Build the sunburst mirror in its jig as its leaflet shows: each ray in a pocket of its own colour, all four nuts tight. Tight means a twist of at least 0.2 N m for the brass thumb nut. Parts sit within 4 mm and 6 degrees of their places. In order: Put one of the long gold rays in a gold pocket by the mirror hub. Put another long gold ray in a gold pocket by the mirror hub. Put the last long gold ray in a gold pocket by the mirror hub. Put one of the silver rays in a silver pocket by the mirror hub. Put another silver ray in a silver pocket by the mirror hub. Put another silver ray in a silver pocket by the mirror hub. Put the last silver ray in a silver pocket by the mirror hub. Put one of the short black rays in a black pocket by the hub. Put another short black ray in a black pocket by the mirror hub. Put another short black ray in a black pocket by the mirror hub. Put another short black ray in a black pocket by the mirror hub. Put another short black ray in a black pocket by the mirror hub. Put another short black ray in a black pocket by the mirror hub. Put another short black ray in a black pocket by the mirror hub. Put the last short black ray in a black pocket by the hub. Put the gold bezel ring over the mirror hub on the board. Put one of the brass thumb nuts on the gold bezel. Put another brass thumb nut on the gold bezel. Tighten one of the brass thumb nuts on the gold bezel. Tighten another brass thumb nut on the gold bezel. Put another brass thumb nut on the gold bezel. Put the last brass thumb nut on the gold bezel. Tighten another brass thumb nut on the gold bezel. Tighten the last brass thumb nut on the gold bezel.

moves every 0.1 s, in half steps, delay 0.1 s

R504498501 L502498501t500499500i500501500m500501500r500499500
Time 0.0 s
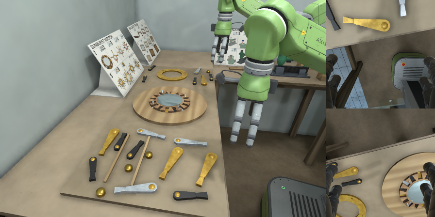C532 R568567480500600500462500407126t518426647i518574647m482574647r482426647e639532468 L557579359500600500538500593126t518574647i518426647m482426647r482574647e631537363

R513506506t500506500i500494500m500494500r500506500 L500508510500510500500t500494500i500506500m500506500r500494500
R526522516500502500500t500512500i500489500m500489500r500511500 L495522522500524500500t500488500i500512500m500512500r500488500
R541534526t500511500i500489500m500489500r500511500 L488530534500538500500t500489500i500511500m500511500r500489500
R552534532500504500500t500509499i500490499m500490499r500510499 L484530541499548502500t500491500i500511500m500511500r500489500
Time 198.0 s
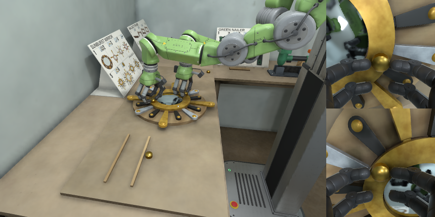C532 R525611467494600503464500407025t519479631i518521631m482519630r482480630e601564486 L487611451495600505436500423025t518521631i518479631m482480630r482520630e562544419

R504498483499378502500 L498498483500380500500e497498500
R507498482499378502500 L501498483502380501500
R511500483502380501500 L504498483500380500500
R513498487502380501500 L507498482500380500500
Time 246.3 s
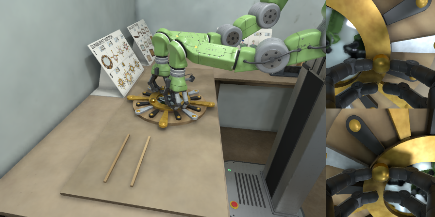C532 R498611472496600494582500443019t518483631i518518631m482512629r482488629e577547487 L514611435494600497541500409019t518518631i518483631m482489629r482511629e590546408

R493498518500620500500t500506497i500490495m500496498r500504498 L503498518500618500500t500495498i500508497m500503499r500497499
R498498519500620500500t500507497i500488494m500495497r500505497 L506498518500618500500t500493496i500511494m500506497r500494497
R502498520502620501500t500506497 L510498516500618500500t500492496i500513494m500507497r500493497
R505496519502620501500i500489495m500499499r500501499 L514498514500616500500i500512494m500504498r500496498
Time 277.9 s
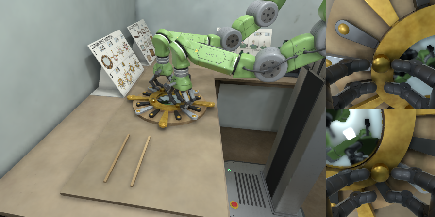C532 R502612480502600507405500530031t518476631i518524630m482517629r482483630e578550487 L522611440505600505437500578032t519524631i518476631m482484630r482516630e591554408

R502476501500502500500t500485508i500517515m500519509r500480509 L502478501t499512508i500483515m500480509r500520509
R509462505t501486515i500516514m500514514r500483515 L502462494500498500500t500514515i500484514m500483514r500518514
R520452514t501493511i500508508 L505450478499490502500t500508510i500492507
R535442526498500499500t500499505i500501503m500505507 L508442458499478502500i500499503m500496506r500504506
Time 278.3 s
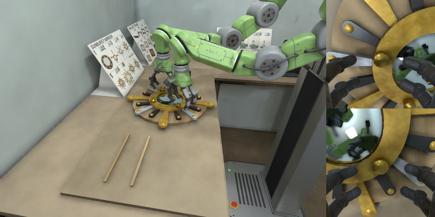C532 R503606481502600507405500531072t518457643i518546645m482540641r482458642e578550487 L522606439505600505436500577072t518542643i518454646m482459642r482541642e591552408

R551434542497500500500t500501501i500497500 L510434434499462502500t500502501i500503500
R568430556t500501499i500497498m500501501 L514430410497450500500t500499500i500503499
R584430568498502499500t500499499 L516432392494440501500t500499500
R591444572497502497500t500499500 L516446382494432501500i500501499
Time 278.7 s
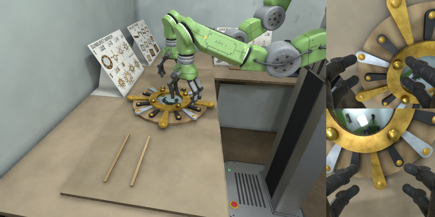C532 R514592490500600505405499531068t518458645i518543646m482543645r482457645e586552492 L524592423502600505417499556071t518543646i518456646m482457645r482543645e595548404

R593472576496500499500 L516470379494430501500
R593494576 L515490386494434501500
R592502577497500497500 L513500402494444501500
R587502571 L511502424496458499500
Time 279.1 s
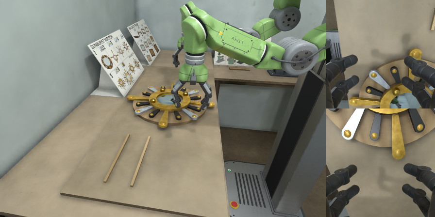C532 R534587505499600502405498531069t518457645i518543645m482543645r482457645e603553497 L527587400499600502401499511070t518543646i518457645m482457645r482543645e601544399

R574502561 L508500449496472499500
R557500547498500499500 L504500473496484499500
R539500532 L502500488
R523502519
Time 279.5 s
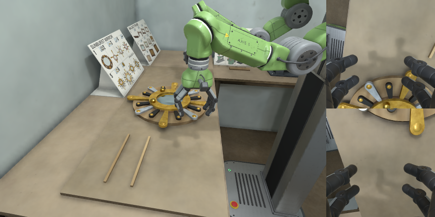C532 R547587517499600500405499531069t518457645i518543645m482543645r482457645e617553499 L528587390500600500400500493070t518543646i518457645m482457645r482543645e602543397

hold
hold
hold
R503498500 L503498500
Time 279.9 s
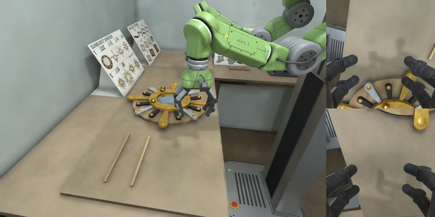C532 R549587518500600500405500531069t518457645i518543645m482543645r482457645e619553499 L528587390500600500400500493070t518543646i518457645m482457645r482543645e602543397

hold
hold
hold
hold
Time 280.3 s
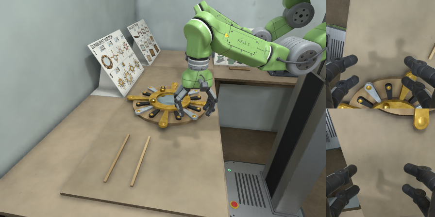C532 R549587518500600500405500531069t518457645i518543645m482543645r482457645e619553499 L528587390500600500400500493070t518543646i518457645m482457645r482543645e602543397

hold
hold
hold
hold
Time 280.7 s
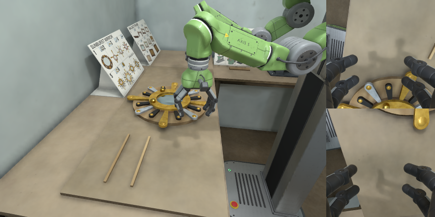C532 R549587518500600500405500531069t518457645i518543645m482543645r482457645e619553499 L528587390500600500400500493070t518543646i518457645m482457645r482543645e602543397

done
